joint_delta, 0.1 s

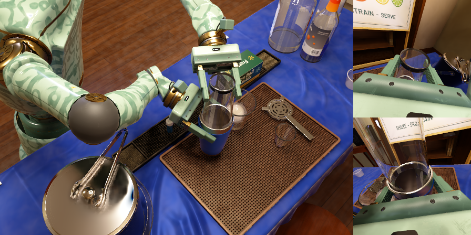R joints -49 139 47 126 56 -114 -18, 629 -282 135, 87 -41 -28, -43 -90 0, 88. L joints 123 -12 -105 52 -13 24 -70, 623 -289 265, 17 -95 -26, -98 -18 1, 64. Torso joints 145. Camera 544 -777 840, -3 59 -81, 100 6 0

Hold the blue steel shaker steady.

R504498501503500501496490 L490493492489494510494489 T499
